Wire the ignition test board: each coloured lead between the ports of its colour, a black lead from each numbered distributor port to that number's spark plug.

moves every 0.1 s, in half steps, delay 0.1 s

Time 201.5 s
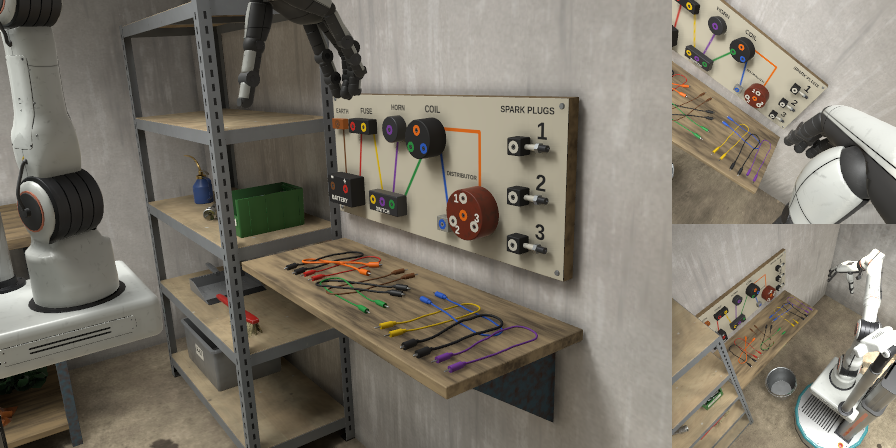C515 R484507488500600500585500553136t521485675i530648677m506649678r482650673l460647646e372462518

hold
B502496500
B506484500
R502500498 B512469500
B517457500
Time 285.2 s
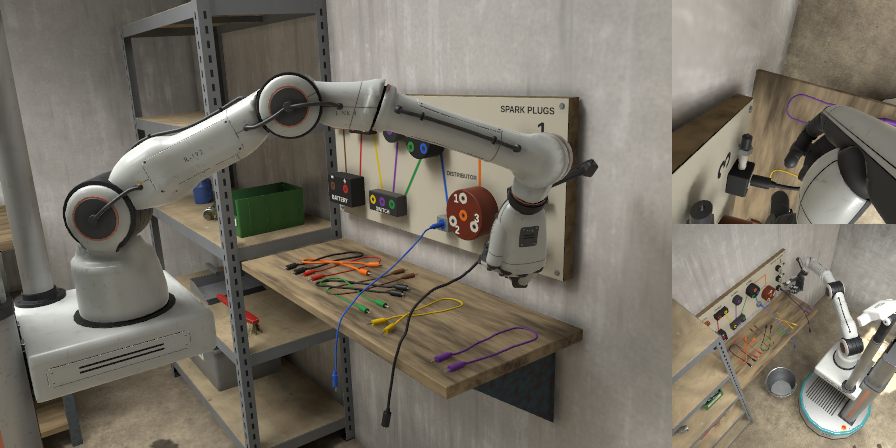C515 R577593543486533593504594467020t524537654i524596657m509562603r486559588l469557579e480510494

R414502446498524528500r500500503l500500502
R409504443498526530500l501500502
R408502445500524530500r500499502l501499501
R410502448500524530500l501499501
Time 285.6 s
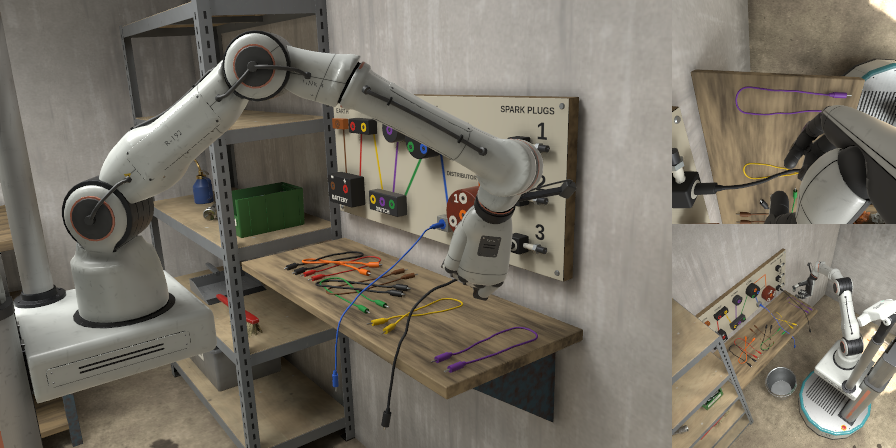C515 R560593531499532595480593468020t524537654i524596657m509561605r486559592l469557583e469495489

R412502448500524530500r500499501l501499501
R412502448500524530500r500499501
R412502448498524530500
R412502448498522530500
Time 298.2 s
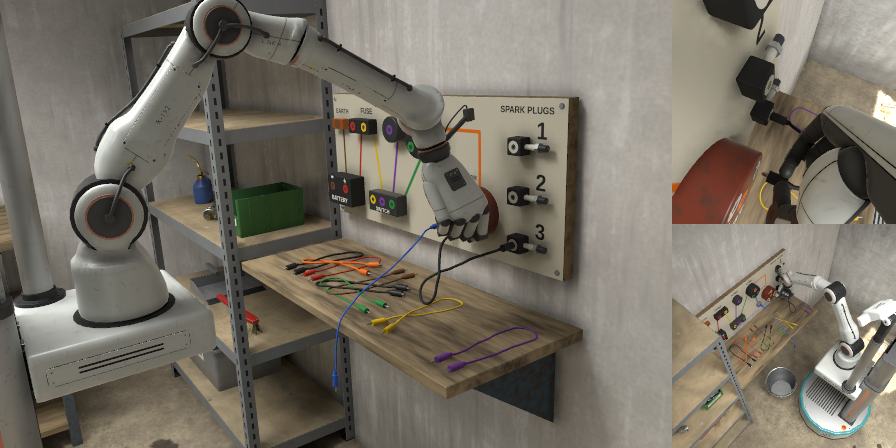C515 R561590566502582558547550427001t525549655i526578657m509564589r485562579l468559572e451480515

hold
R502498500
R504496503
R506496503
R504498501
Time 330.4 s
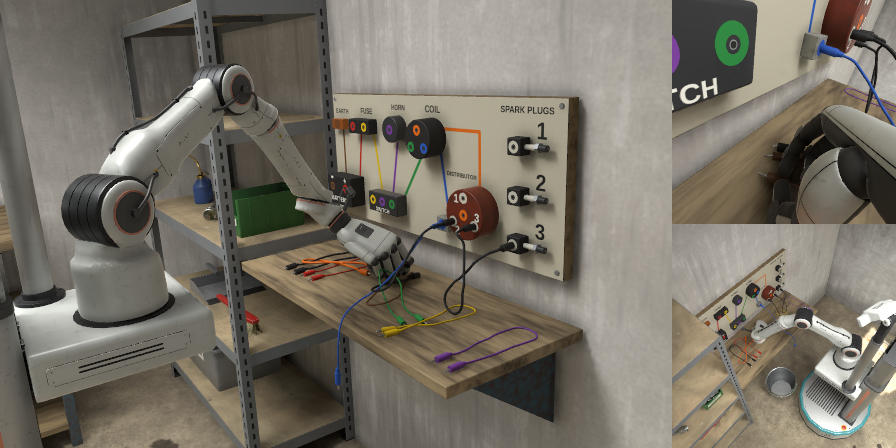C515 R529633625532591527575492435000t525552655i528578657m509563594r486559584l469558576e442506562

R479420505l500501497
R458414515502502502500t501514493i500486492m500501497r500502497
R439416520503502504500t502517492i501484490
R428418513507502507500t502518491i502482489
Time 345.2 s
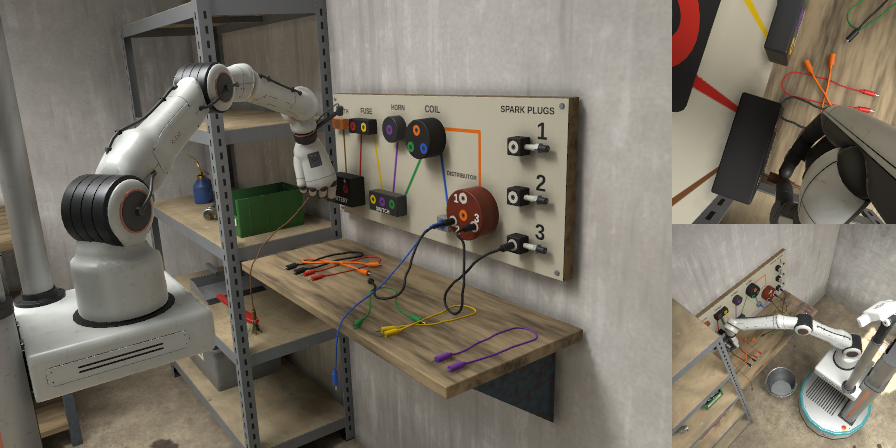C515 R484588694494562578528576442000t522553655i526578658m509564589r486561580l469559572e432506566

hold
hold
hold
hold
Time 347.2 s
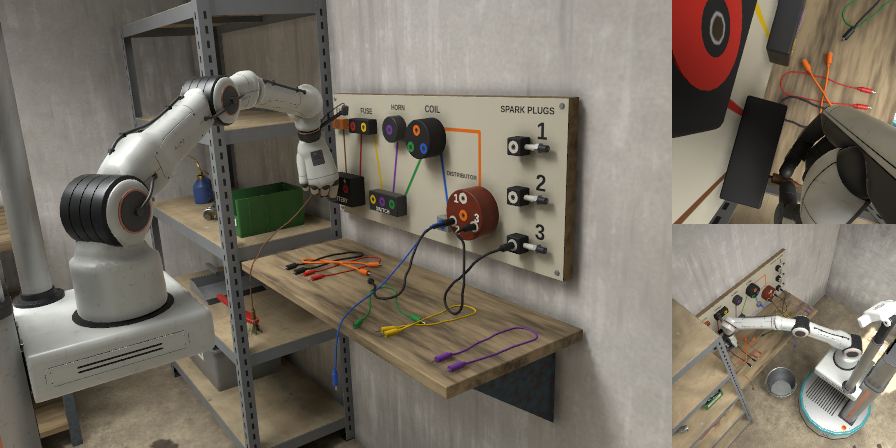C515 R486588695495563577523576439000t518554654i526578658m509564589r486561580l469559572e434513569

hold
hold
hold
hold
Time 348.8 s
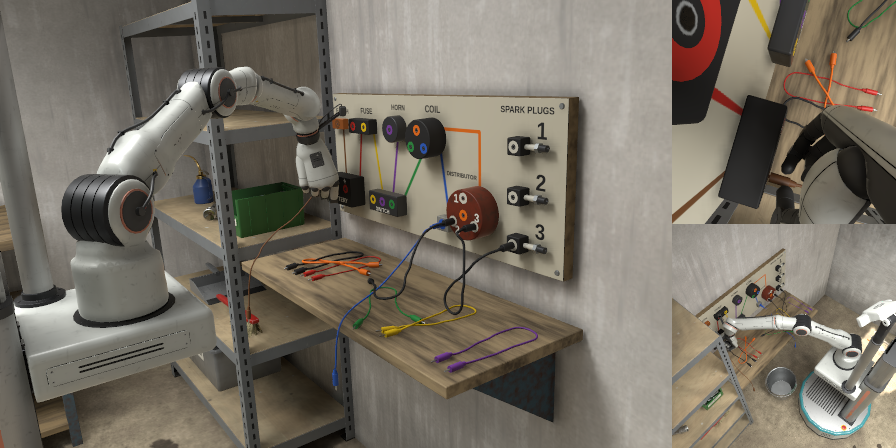C515 R485589695496561579529577442009t520545654i525587657m509562595r486558583l469558575e432507567

R486500484508496485500i500499500m500499507r500500503l501498504
R486500486508494487500t501503500
R489500488505496493500i500499500m499500503r500500503
Rm499500502r500500503l500500502
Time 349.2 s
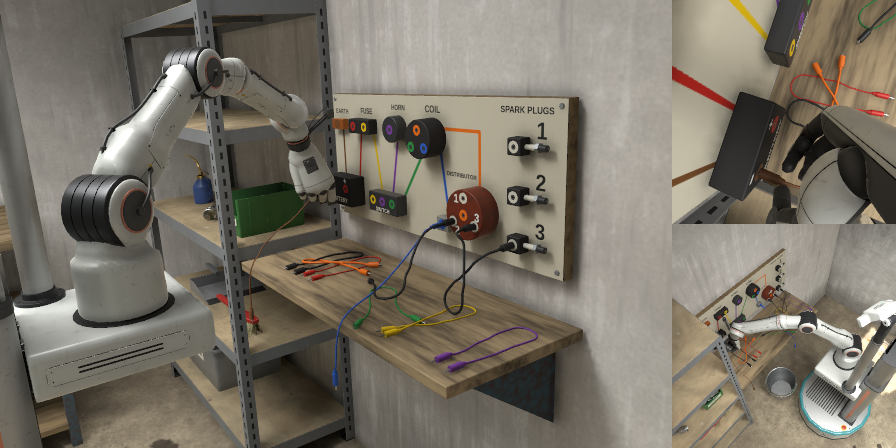C515 R482589693499556583539577449008t523546655i525588657m509561603r486558590l470554582e428497562

R499498496r500500503l500501502
Rr500500503
hold
Rm500501501r500499501
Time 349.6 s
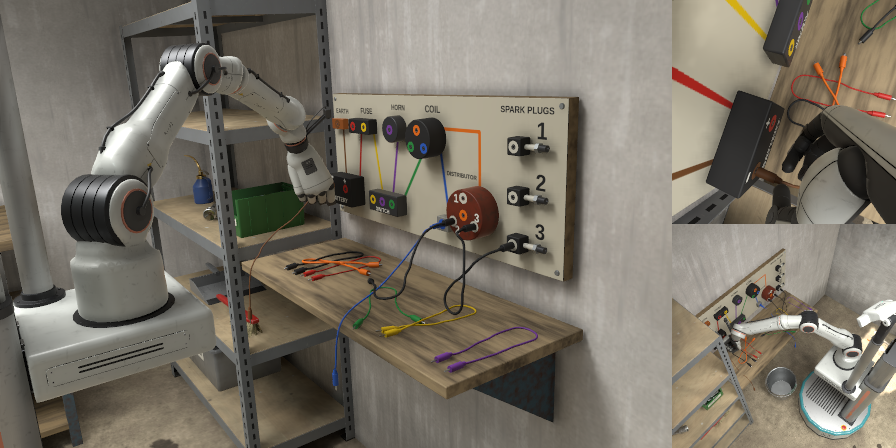C515 R482589692499555583540577450007t524546655i525588657m508561605r486558593l470555584e427496561

hold
R499498496
hold
hold
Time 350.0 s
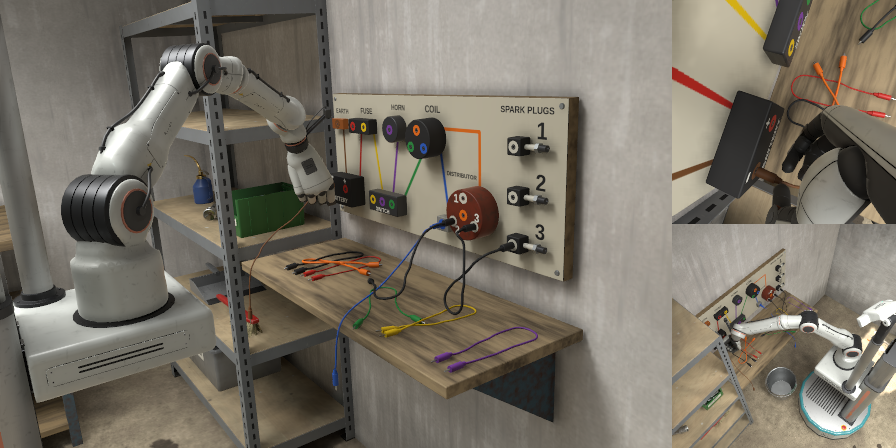C515 R482589692499555583540577449007t524546655i525588657m509562605r486557594l470555584e427496561

hold
hold
Rt500502500i500497500
Rt500504500i500495500
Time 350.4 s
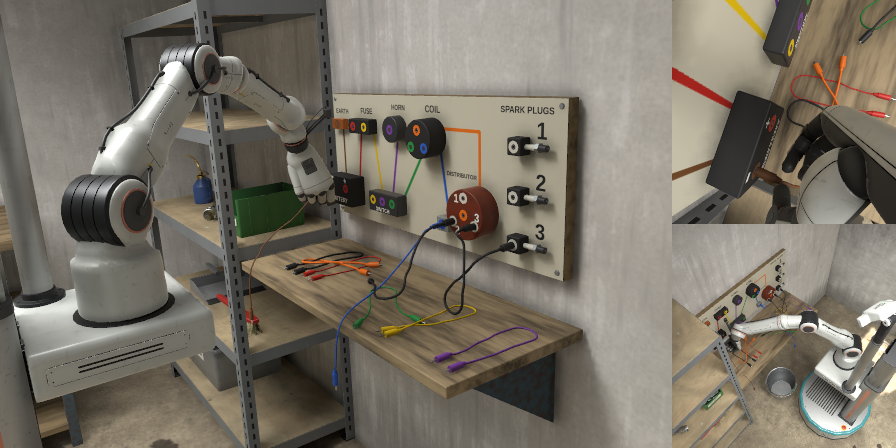C515 R482589692499555583540577449007t524546655i525588657m509562605r486557594l470555584e427496561

Rt500504500
Rt500504500i501494500
Rt500503500i501494500
Rt500503500i501494500
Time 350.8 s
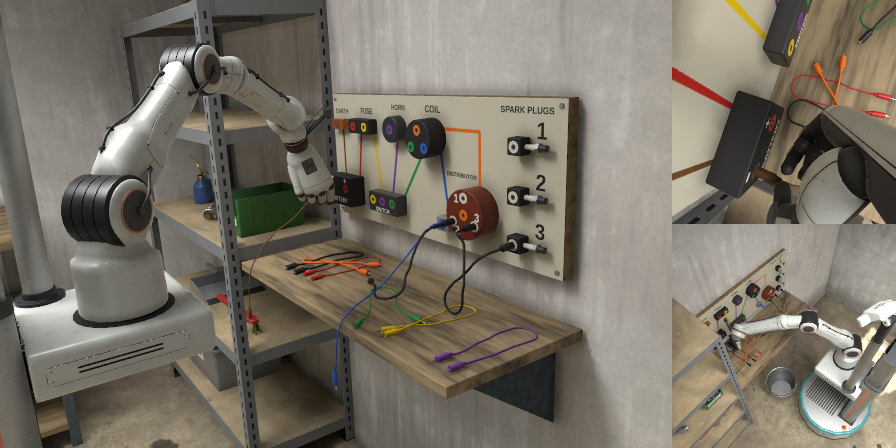C515 R482589692499555583540577449001t524550655i525584657m509562605r486557594l470555584e427496561

Rt500503500i500494500
Rt500504500i500494500
Rt500501499i500497498m500500499r500500499
Rt501502498i501498497m500500498r500501498l501501499
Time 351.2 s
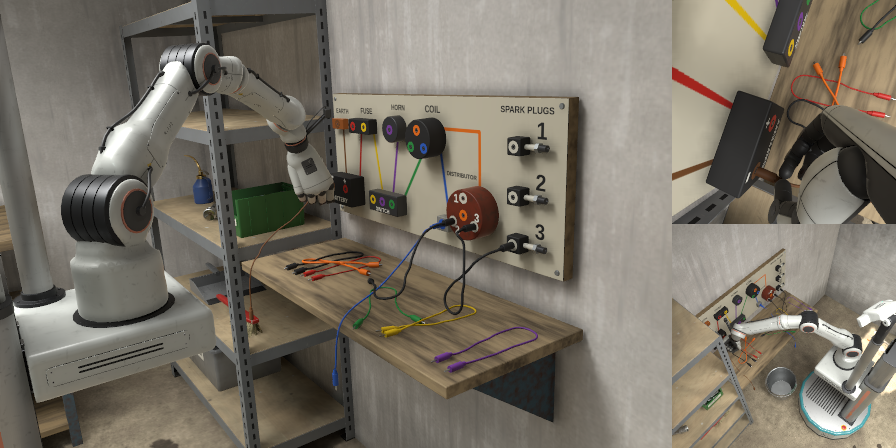C515 R482589692499555583540577450000t524554655i526577658m509562605r486557594l470555584e427496561

Rt501505498i501495497m500500497r500501497l501501498
Rm500500497r500501497
Rl500500498
Rt501506497i501495498m500500498r500500498l500500498
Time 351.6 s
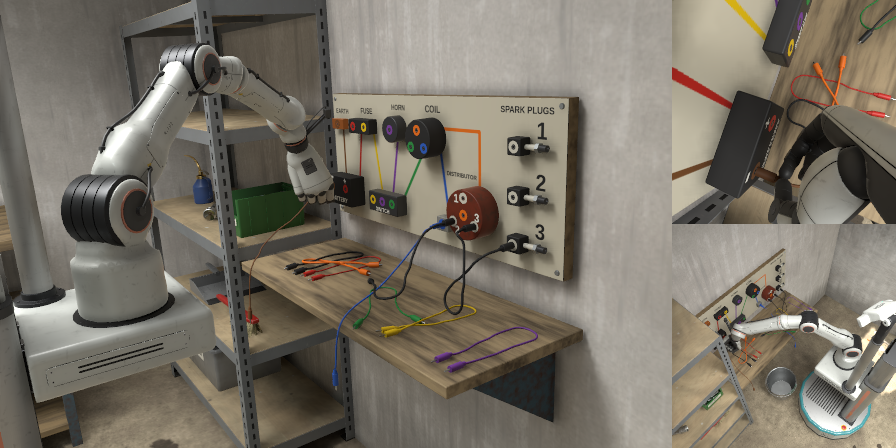C515 R482589692499555583540577449000t524554655i526576657m509562602r486558591l470556582e427496561

Rm500500498r500500498
Rt501507496i501494497m500500498
Rr500500498l500500499
Rt501508496i501493496m500500499
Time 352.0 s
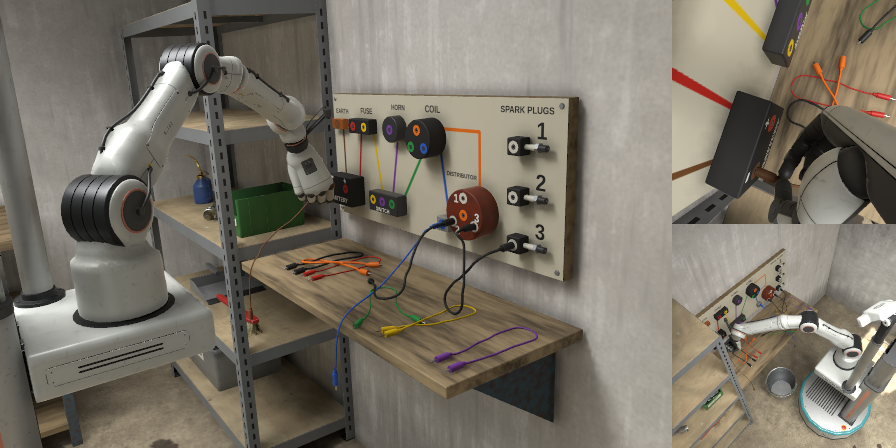C515 R482589692499555583540577449000t524554655i527576657m509562600r486558589l470556581e427496561

Rt501509496i501492496m500500499l500500499
hold
Rt502510495i502491495m500500498r499501499
hold
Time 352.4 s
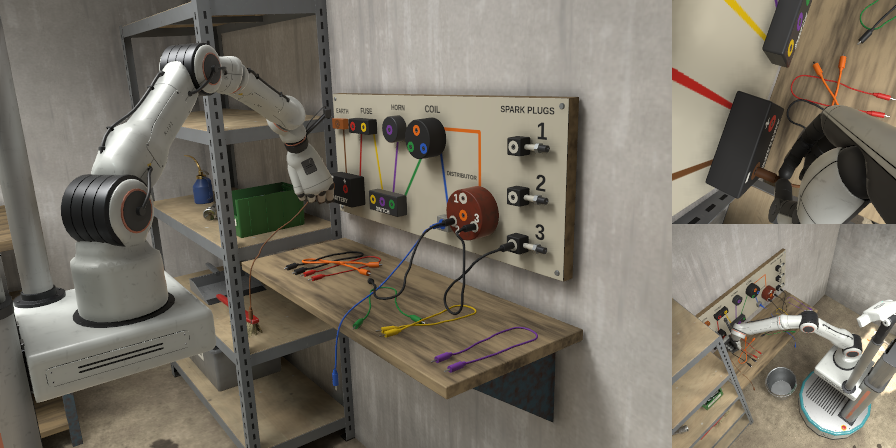C515 R482589692499555583540577449000t524554655i526576657m509562599r486558588l469556579e427496561

R498496498t502511495i502490495l501501499
R498492500
R498486502t502512494i502489494m500500499r500500499
R499484504
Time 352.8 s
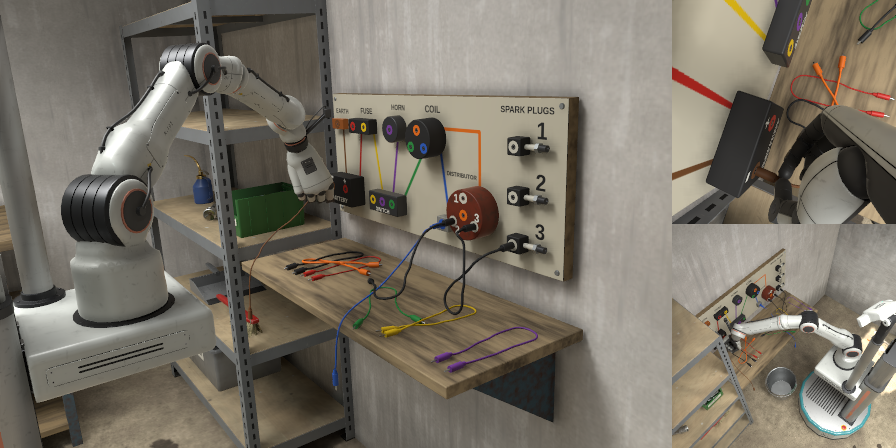C515 R482588692499556583540577449000t524555655i526576657m509562597r486558587l470557579e427496561

R501484504t502513493i503487492m500500499r500500498l500500499
R505488505
R507488505t502513493i503484490m500500499l500500499
R511488506
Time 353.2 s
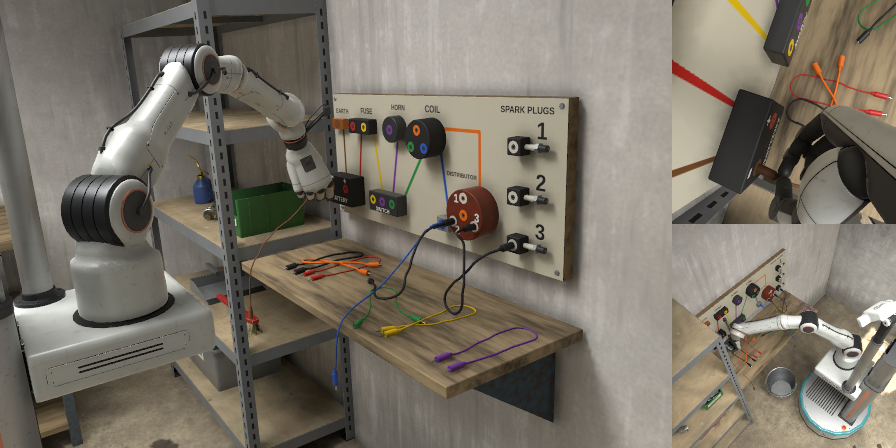C515 R481587693499556583539576449000t525557654i528578659m509562596r486558586l469557578e427497562

R511488506t502513493i502482489m500500499r500501499l501500499
R509488505
R513488508t503514493i504481489m500501499r500501499
hold
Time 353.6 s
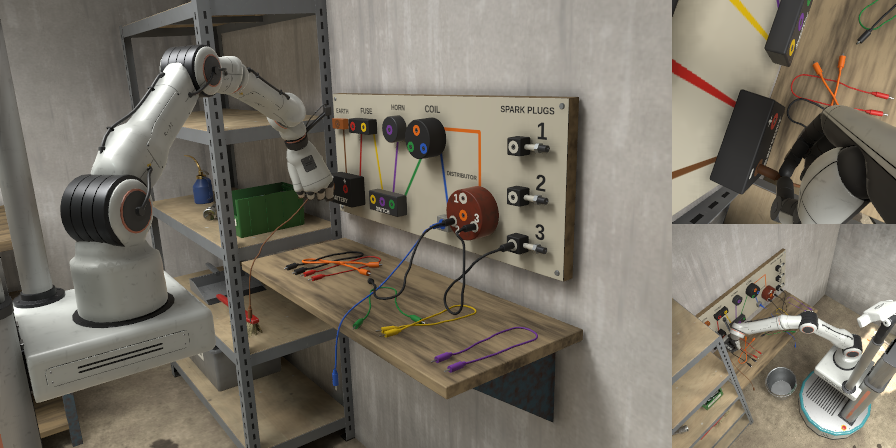C515 R482587693499556583539576449000t523557654i526578658m509562596r486559585l469557577e428497562

R515488510t504515492i505480488m500500498r500501499l500501499
R517488510
R519488511t504516491i505479487r500501498
hold
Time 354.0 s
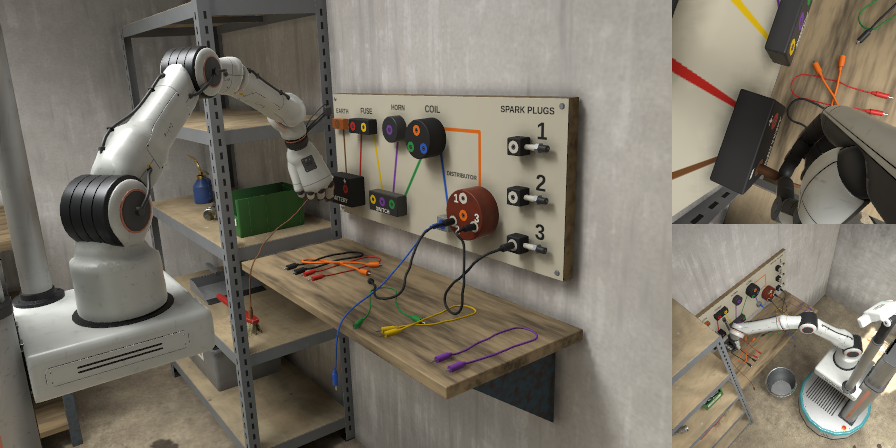C515 R482587693499556583539576448000t523557654i526578658m509563594r486560584l469558576e428498562

Rt505517491i505478486m500501499l501500499
hold
Rt504518490i505477485
hold
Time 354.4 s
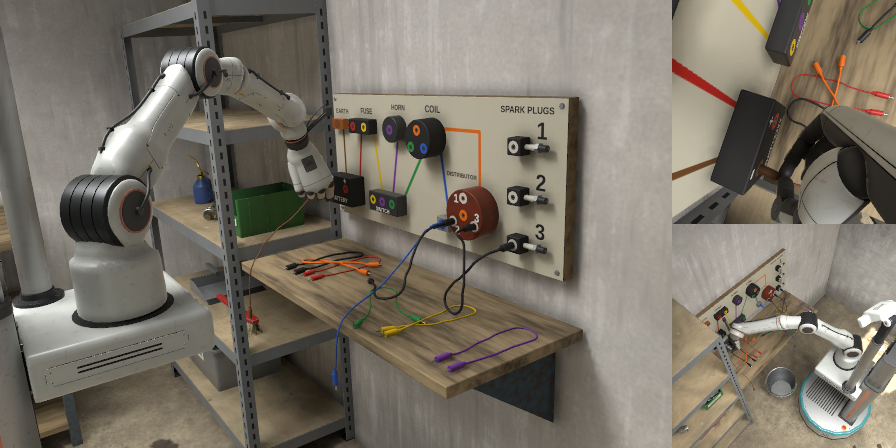C515 R482587693499556583539576448000t523557653i526578658m509563593r486560583l470558575e428498563

Rt505520489i506476484m500500499r499500499l500500499
hold
Ri506475483m500500498r500501498
Rt505521488i506474483l500501499
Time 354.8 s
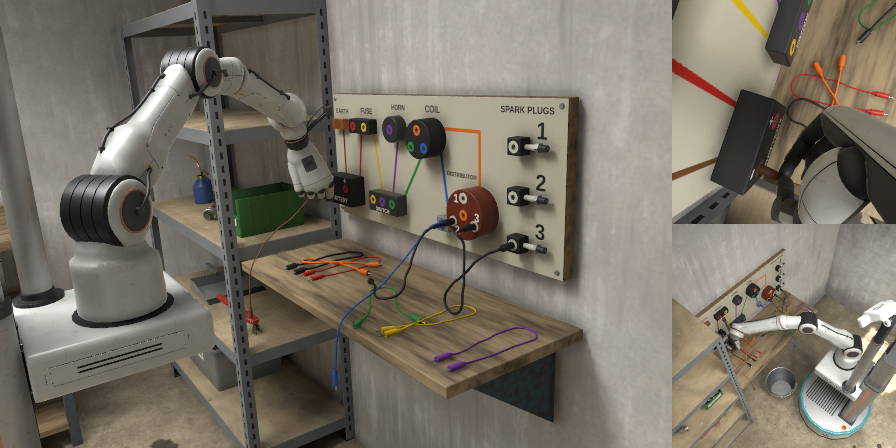C515 R482587693499556583539576448000t523557653i526578658m510563592r485560582l469558574e428498563

hold
hold
R513490506t504514491i504482487m500500503r500499502l501499502
R508494501t502497500i501499495m499499507r500497505l502496504
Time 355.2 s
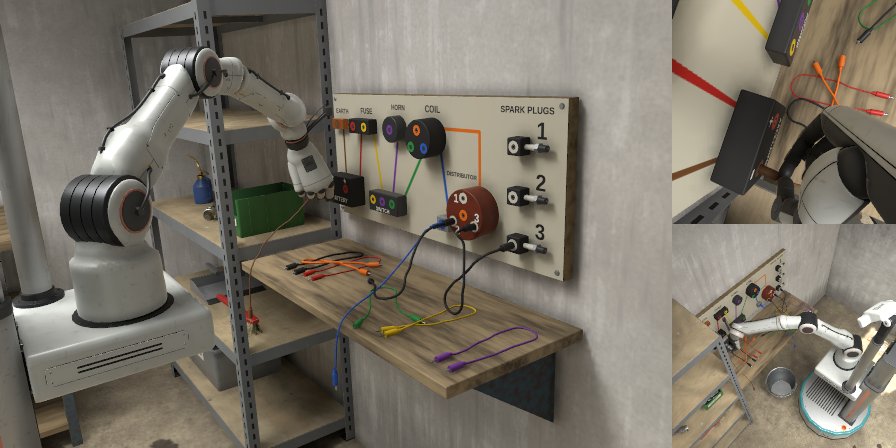C515 R482587693499556583539576448000t523557653i526578658m510563591r486561581l469559573e428498563

R504496499t502485501i499513498m499499512r500497510l501497509
R501496496t501482503i498516499r500498506l500498505
R501496496t500483503i497517501m500500507r500499504l500500504
R497500496t500493500i499507500r500500503l501500503
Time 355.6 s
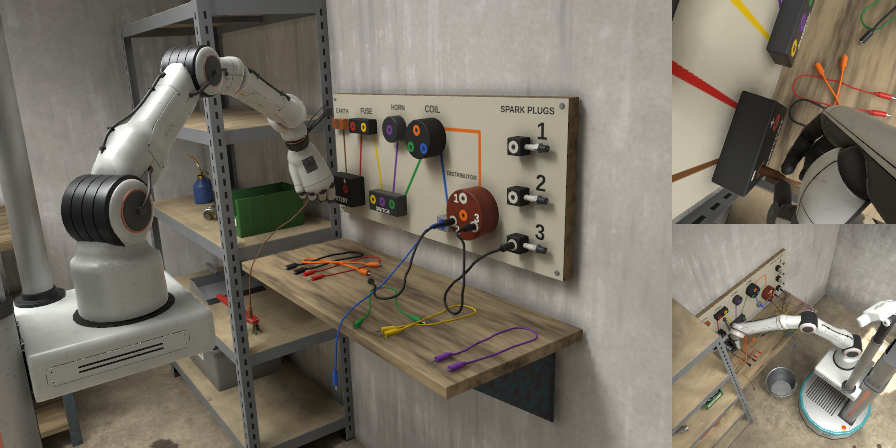C515 R483587693500555583540577449008t525546654i525588656m509562602r486557589l469556581e428497562

Rt500499499i500501500m500500503
R497498496i500498500r500500503
R492492483m500500501r500500502l500500501
R486488468l500500501
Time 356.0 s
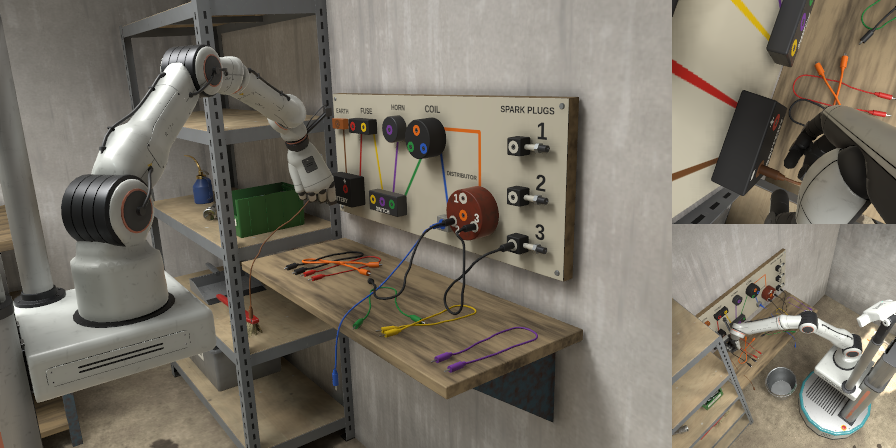C515 R482588693499555583540577449018t524539654i524595656m509562605r486557592l470556584e428497562

R472488450501504504500
R462492440503510510500
R453502443506516519500
R450514451507520525500
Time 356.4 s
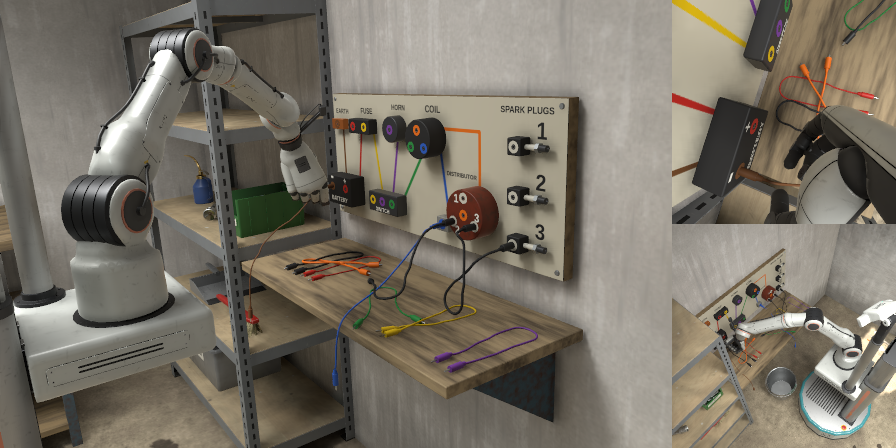C515 R477586684500554584536579449017t524540654i524594656m509562605r486557593l470555585e424488555

R449522457508522527500
R447524459510522530500
R445526458510522530500
R447526459508522529500
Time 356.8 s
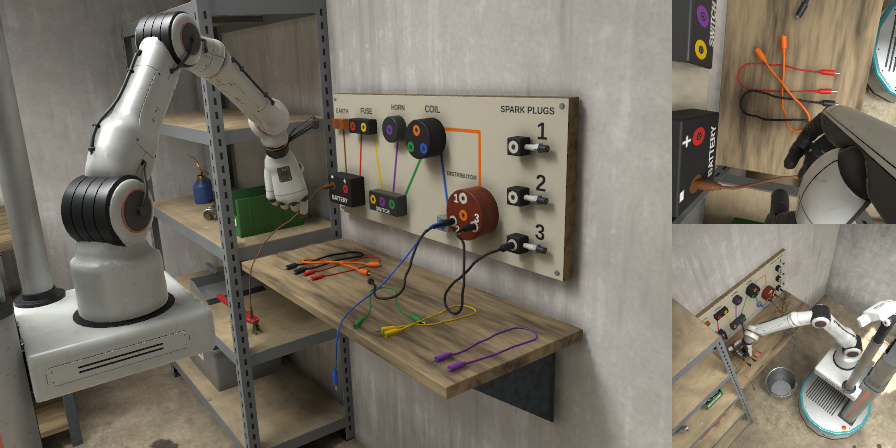C515 R466589675504549587511587451017t524540654i524594656m509562605r486557593l470555585e421482548

R449524461508522529500
R447524461508522529500
R451522461508518527500
R450522463508518527500
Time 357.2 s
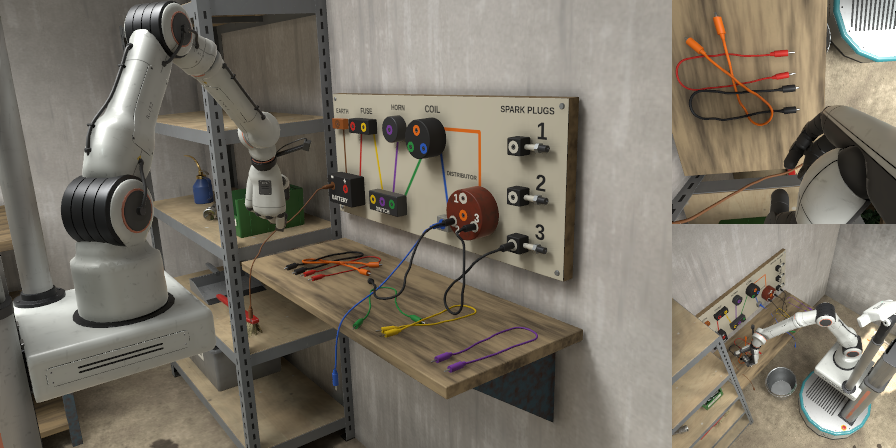C515 R455595667511544589484589457017t524540654i524594656m509562605r486557593l470555585e419478543

R456520468509516523500
R456518468507516523500
R462516471507514521500
R463516473508512519500
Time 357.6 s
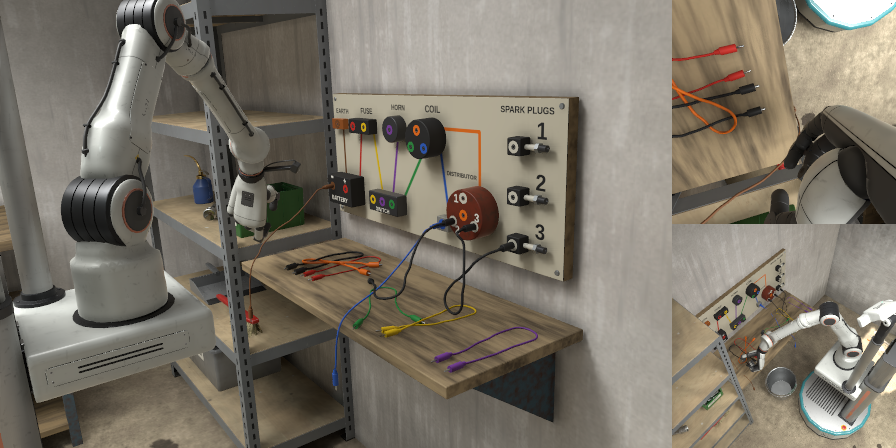C515 R446599660516541590462586467017t524540654i524594656m509562605r486557593l470555585e417475540

R465518473506512519500
R465514473506514519500
R467514475506514517500
R467514475506512517500
